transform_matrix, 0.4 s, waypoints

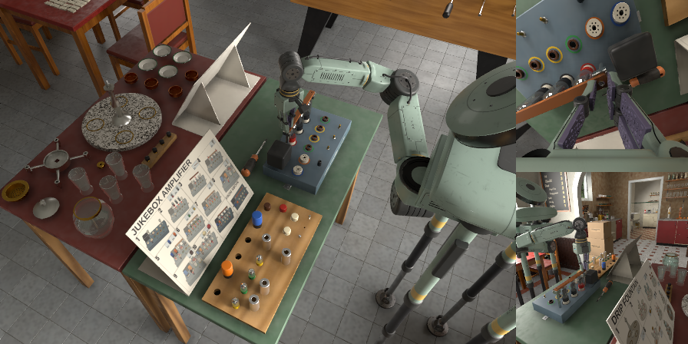R 688 -138 162, 0 0 -100, 42 91 0, 16. Base. Camera 303 780 1189, 29 -53 -79, -89 -46 -2
matrix: -0.905 0.425 0.003 0.688 0.425 0.905 0.002 -0.138 -0.001 0.003 -1.000 0.162; gripper: 0.016
base: 0.000 0.000 0.000

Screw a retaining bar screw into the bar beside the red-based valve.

matrix: -0.863 -0.505 -0.001 0.688 -0.505 0.863 0.001 -0.134 0.001 0.002 -1.000 0.161; gripper: 0.017
base: -0.001 0.000 0.000
